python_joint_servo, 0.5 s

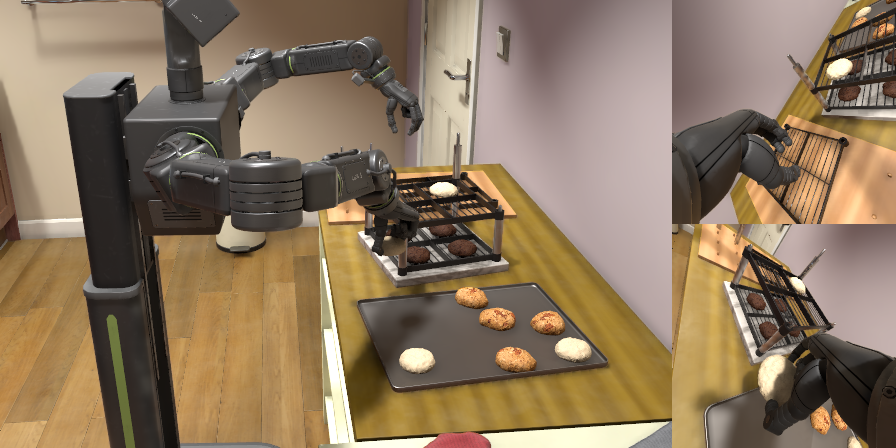R joints 116 61 -119 131 80 -43 25, 427 -133 974, 0 0 -100, 65 76 0, 35, tips 13 6 95, 12 71 94, 6 37 55, -8 35 50, -18 34 45. L joints 119 82 -107 110 94 -62 6, 492 357 1056, 2 0 -100, -93 38 -2, 26, tips 12 -20 104, 20 -59 105, 5 -58 105, -8 -34 55, -18 -33 50. Torso joints 689. Camera 319 -1362 1551, 0 92 -39, 100 -1 -1
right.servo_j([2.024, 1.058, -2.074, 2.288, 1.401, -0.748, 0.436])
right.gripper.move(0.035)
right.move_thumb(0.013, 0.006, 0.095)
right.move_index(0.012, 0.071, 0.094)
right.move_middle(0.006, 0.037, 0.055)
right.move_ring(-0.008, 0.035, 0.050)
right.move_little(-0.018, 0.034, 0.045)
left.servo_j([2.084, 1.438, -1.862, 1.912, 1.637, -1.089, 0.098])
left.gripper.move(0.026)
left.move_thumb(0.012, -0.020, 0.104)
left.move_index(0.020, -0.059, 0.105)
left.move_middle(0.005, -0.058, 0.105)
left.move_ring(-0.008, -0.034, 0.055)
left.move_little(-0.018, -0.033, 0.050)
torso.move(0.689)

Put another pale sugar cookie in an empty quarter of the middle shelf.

right.servo_j([2.024, 0.670, -1.923, 2.080, 1.610, -0.744, 0.404])
right.gripper.move(0.020)
right.move_thumb(0.013, 0.011, 0.096)
right.move_index(0.013, 0.066, 0.094)
right.move_middle(0.005, 0.037, 0.056)
right.move_ring(-0.008, 0.035, 0.049)
left.servo_j([2.025, 1.750, -1.855, 1.920, 1.641, -1.110, -0.147])
left.move_index(0.020, -0.058, 0.105)
left.move_little(-0.017, -0.033, 0.049)
